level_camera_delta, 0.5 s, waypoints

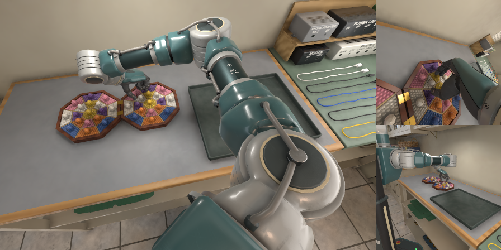R -194 489 465, 8 100 -1, 56 -4 83, 40, tips 15 21 125, 24 73 125, 6 79 125, -10 41 63, -22 40 56. Base. Head -46 57. Camera 1344, 0 84 54, 100 0 0

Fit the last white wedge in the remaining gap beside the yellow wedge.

R562445485502512508497t500499500i500500500m500494500r500500502l500500503 B500500500 E500500
